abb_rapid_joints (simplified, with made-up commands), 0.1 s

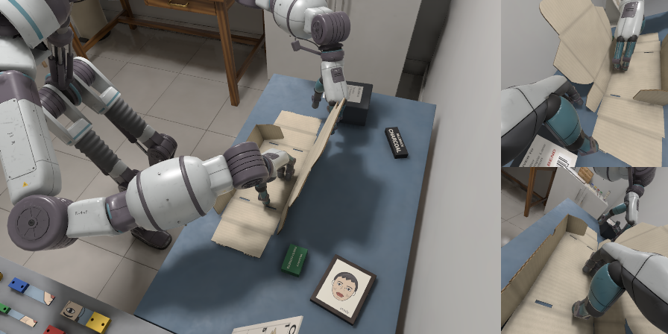R joints 75 44 -52 96 84 -67 -46, 722 -144 23, 8 0 -100, 14 99 1, 75, tips 21 10 153, 30 105 155, 6 105 154. L joints 82 39 -55 91 73 -69 -3, 777 125 61, -16 -3 -99, -69 72 9, 60, tips 21 -3 153, 21 -113 155, 8 -54 93. Torso joints 433. Base. Camera 973 -712 881, -31 55 -78, 91 40 -8
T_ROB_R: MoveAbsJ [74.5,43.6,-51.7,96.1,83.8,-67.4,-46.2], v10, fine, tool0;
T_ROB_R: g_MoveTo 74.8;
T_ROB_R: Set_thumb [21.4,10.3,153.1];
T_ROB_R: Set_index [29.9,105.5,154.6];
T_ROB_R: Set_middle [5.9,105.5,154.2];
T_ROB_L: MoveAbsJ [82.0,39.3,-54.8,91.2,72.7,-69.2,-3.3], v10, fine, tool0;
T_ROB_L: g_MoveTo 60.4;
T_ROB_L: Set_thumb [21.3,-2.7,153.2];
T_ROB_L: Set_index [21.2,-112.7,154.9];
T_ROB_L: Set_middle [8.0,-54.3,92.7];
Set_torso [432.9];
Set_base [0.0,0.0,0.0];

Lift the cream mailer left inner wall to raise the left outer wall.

T_ROB_R: MoveAbsJ [73.0,43.4,-52.0,95.0,82.9,-65.5,-46.9], v150, fine, tool0;
T_ROB_R: g_MoveTo 59.9;
T_ROB_R: Set_thumb [28.6,16.2,153.9];
T_ROB_R: Set_index [28.7,102.5,155.0];
T_ROB_R: Set_middle [6.0,104.9,154.2];
T_ROB_L: MoveAbsJ [79.4,39.2,-55.3,91.6,71.3,-66.5,-5.1], v300, fine, tool0;
T_ROB_L: Set_thumb [21.8,-3.0,152.8];
T_ROB_L: Set_index [21.7,-112.7,154.9];
T_ROB_L: Set_middle [8.6,-54.3,92.2];
Set_torso [431.8];
Set_base [-0.1,0.1,0.0];
